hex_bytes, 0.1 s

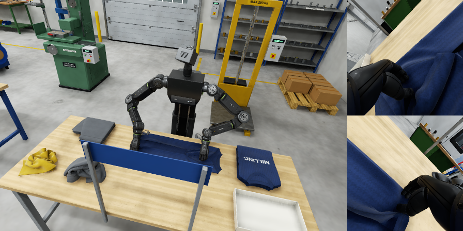R -205 1135 1070, 1 100 5, -20 6 -98, 22, tips 13 22 104, 18 57 105, 3 57 105, -11 58 102, -24 59 91. L 290 1130 1034, 1 100 5, 21 -5 98, 22, tips 12 -22 105, 18 -57 105, 3 -57 105, -10 -57 103, -23 -59 92. Base. Camera 1155, 4 58 81, 100 -7 0

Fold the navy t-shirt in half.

8047F0800800800800A548007F180080080F80080080080080081080080080D800805811806800800800A3B80080F8008007F08008007F18008007EE8008007F3800800800800
